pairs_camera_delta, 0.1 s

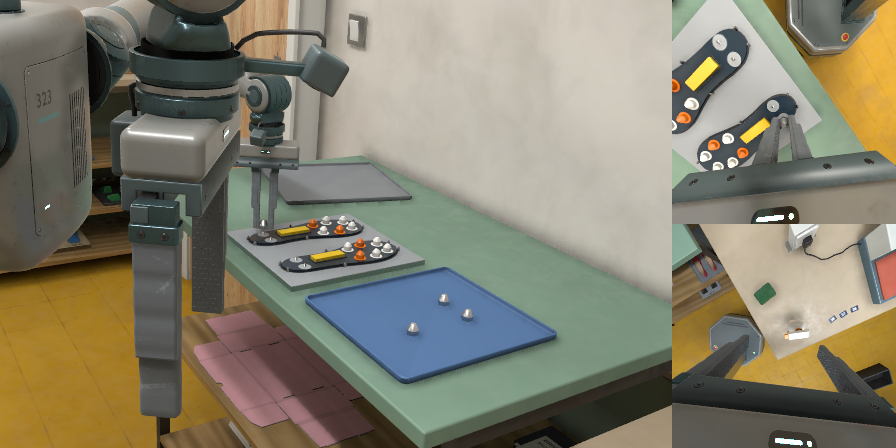R -105 82 535, -7 93 36, -5 35 -93, 128. L -146 -5 1531, -7 93 36, -100 -5 -5, 17. Base. Camera 595, 7 -93 -36

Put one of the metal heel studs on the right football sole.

L: position x=-1 y=+9 z=+4 grip=-17 | base forward=+0 left=+0 turn_left=+0.0
